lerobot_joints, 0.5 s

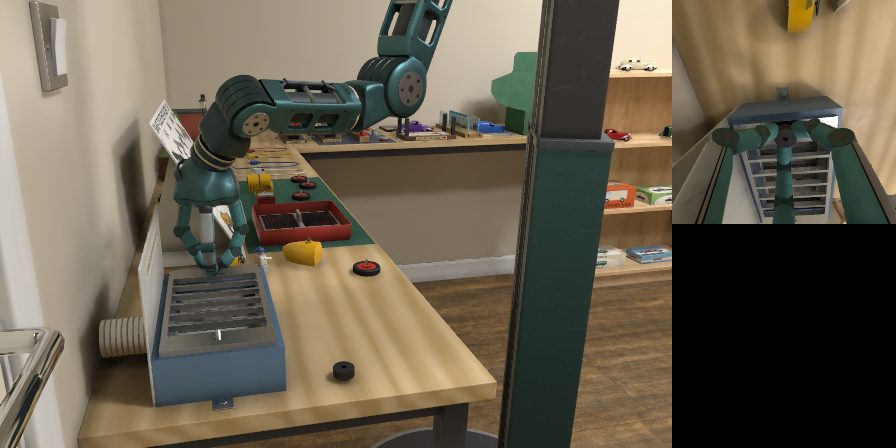R joints -52 17 78 -35 -76 -116, 396 301 84, 0 0 -100, -99 16 0, 17, tips 0 -16 151, 16 9 151, -14 8 151. Torso joints 809. Base. Camera 20 1047 401, 23 -92 -30, -97 -24 0
{"j1.pos": -51.9, "j2.pos": 16.9, "j3.pos": 78.1, "j4.pos": -35.5, "j5.pos": -75.9, "j6.pos": -116.1, "grip.pos": 12, "thumb_x.pos": 0.0, "thumb_y.pos": -15.6, "thumb_z.pos": 150.6, "index_x.pos": 16.1, "index_y.pos": 9.3, "index_z.pos": 151.4, "middle_x.pos": -14.1, "middle_y.pos": 8.1, "middle_z.pos": 151.1, "t1.pos": 809.0, "forward.pos": 0.0, "left.pos": 0.0, "turn_left.pos": 0.0}

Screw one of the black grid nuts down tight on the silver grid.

{"j1.pos": -51.5, "j2.pos": 32.4, "j3.pos": 52.6, "j4.pos": -34.0, "j5.pos": -106.9, "j6.pos": -59.5, "grip.pos": 22, "thumb_x.pos": 0.0, "thumb_y.pos": 16.3, "thumb_z.pos": 128.6, "index_x.pos": -24.9, "index_y.pos": -14.7, "index_z.pos": 113.4, "middle_x.pos": 24.8, "middle_y.pos": -13.8, "middle_z.pos": 114.2, "t1.pos": 809.2, "forward.pos": -0.1, "left.pos": 0.0, "turn_left.pos": 0.0}
